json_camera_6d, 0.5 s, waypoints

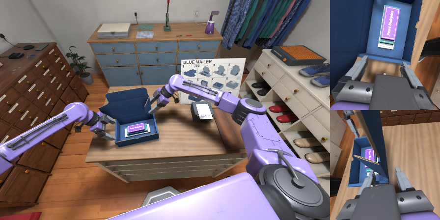R -85 -14 712, -68 59 44, -26 -75 60, 58. L -290 111 674, 38 50 78, 22 77 -60, 94. Base. Head -16 52. Camera 1536, 0 -62 -79
{"right": {"position": [-0.085, -0.014, 0.712], "rotation": [-0.686, -0.295, -0.665, -0.259, -0.755, 0.603], "gripper": 0.058}, "left": {"position": [-0.290, 0.111, 0.674], "rotation": [0.899, -0.397, -0.182, 0.219, 0.770, -0.600], "gripper": 0.094}, "base": [0.000, 0.000, 0.000], "head": [-0.274, 0.907]}

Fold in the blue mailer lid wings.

{"right": {"position": [-0.107, -0.017, 0.716], "rotation": [-0.687, -0.296, -0.664, -0.257, -0.755, 0.603], "gripper": 0.036}, "left": {"position": [-0.290, 0.117, 0.682], "rotation": [0.903, -0.397, -0.164, 0.228, 0.767, -0.600], "gripper": 0.094}, "base": [0.000, 0.000, 0.000], "head": [-0.274, 0.907]}
